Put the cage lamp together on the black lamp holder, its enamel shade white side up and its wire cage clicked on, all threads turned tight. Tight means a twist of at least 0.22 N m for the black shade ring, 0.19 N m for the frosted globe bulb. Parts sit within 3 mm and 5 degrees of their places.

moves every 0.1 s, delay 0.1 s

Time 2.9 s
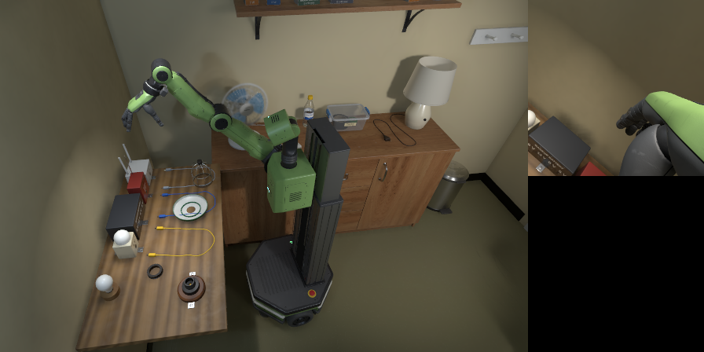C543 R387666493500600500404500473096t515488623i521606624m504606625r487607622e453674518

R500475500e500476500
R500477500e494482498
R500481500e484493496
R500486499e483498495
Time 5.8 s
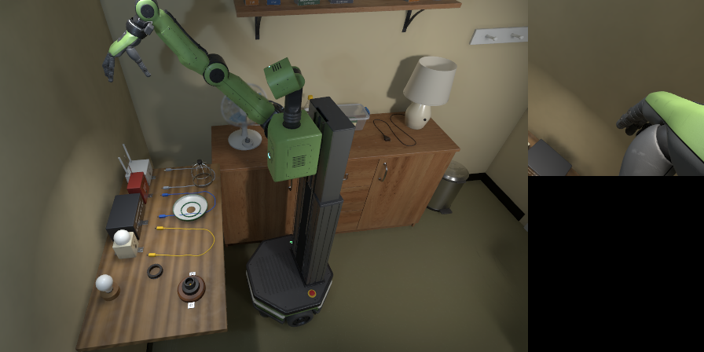C543 R387616493500600500404500473096t515488623i521606624m504606625r487607622e454623518

R501476500e500477500
R500476499e499478500
R500477499e498479499
R500476499e502476500
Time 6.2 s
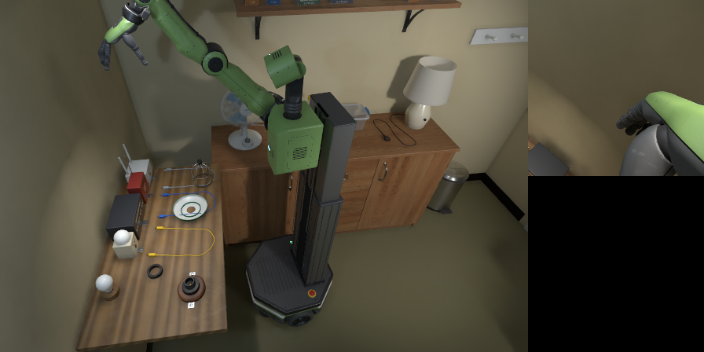C543 R387606493500600500404500473096t515488623i521606624m504606625r487607622e453613518

R500476500e499478500
R500476500e498479500
R500476500e500477500
R500476500e501475501
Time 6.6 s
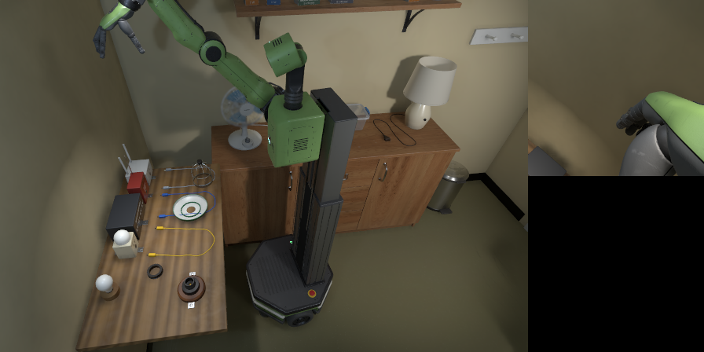C543 R387597493500600500404500473096t515488623i521606624m504606625r487607622e453604518

R500476500e501476500
R500476500e499478500
R500478500e493484498
R500482500e484493496
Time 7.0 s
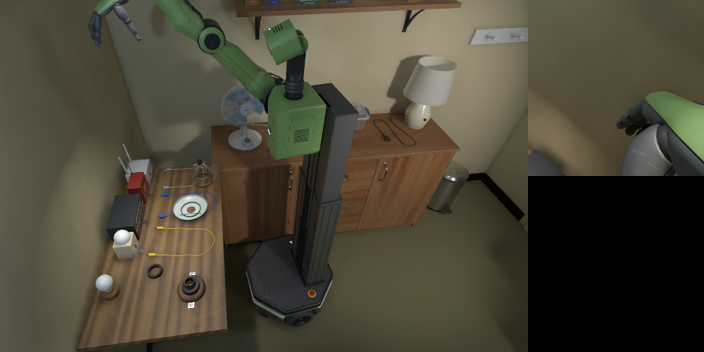C543 R387587493500600500404500473096t515488623i521606624m504606625r487607622e453594518

R499487500e486497496
R499492500e494495498
R500496500e500496500
Re501498500
